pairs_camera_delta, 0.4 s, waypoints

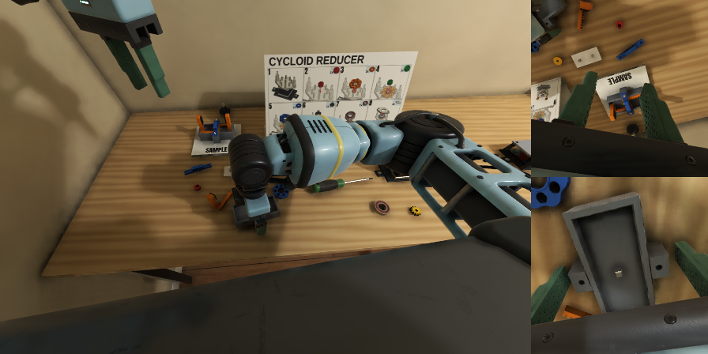R -27 90 479, 0 57 82, 28 79 -55, 110. L -200 -160 306, 0 58 82, -89 -37 26, 46. Base. Camera 466, 0 -57 -82

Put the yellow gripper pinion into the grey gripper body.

R: position x=+32 y=-20 z=-29 rotation rx=+0.1 ry=+3.2 rz=+4.7 | L: position x=+0 y=+0 z=+0 | base forward=+0 left=+0 turn_left=+0.0
